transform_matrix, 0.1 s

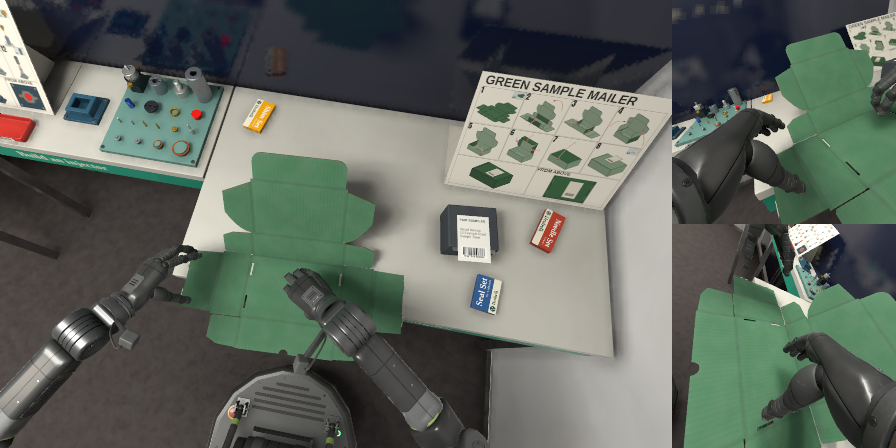R 429 -48 873, 4 3 -100, 56 83 5, 93, tips 15 -7 124, 21 100 125, 4 101 125, -13 101 122, -28 101 104. L 434 218 892, 28 -46 -84, -94 4 -33, 91, tips 15 5 125, 21 -99 126, 4 -103 125, -12 -102 122, -28 -103 103. Base. Camera 328 -133 1715, 33 6 -94, 18 -98 0
right matrix: -0.831 0.555 0.037 0.429 0.556 0.830 0.033 -0.048 -0.013 0.048 -0.999 0.873; gripper: 0.093; thumb: 0.015 -0.007 0.124; index: 0.021 0.100 0.125; middle: 0.004 0.101 0.125; ring: -0.013 0.101 0.122; little: -0.028 0.101 0.104
left matrix: -0.183 -0.943 0.277 0.434 -0.885 0.035 -0.465 0.218 0.429 -0.330 -0.841 0.892; gripper: 0.091; thumb: 0.015 0.005 0.125; index: 0.021 -0.099 0.126; middle: 0.004 -0.103 0.125; ring: -0.012 -0.102 0.122; little: -0.028 -0.103 0.103
base: 0.000 0.000 0.000

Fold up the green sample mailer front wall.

right matrix: -0.906 0.423 0.027 0.441 0.424 0.906 0.023 -0.053 -0.015 0.033 -0.999 0.866; gripper: 0.091; thumb: 0.015 -0.006 0.124; index: 0.021 0.099 0.126; middle: 0.004 0.100 0.125; ring: -0.013 0.099 0.122; little: -0.028 0.099 0.105
left matrix: -0.247 -0.918 0.312 0.409 -0.904 0.103 -0.415 0.206 0.348 -0.384 -0.855 0.888; gripper: 0.084; thumb: 0.015 0.001 0.125; index: 0.021 -0.098 0.126; middle: 0.004 -0.101 0.125; ring: -0.012 -0.099 0.122; little: -0.028 -0.100 0.104
